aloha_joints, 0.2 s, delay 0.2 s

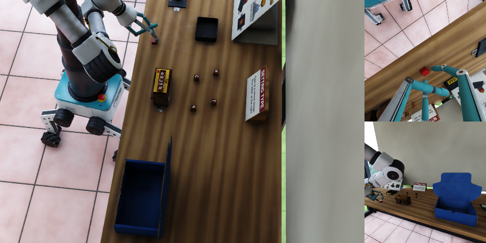R joints 53 24 -126 126 -2 -89 88, 336 43 25, 54 15 -83, 64 56 52, 59, tips 0 54 154, 23 13 200, -23 13 199. Torso joints 479. Base. Camera 761 -1141 1568, -11 47 -87, 97 26 2
[0.921, 0.416, -2.199, 2.201, -0.031, -1.547, 1.532, 0.34, 0.000, 0.054, 0.154, 0.023, 0.013, 0.200, -0.023, 0.013, 0.199, 0.479, 0.000, 0.000, 0.000]

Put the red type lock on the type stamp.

[1.220, 0.353, -2.185, 2.248, 0.521, -1.372, 0.972, 0.34, 0.000, 0.053, 0.154, 0.024, 0.014, 0.200, -0.023, 0.014, 0.199, 0.479, 0.000, 0.000, 0.000]
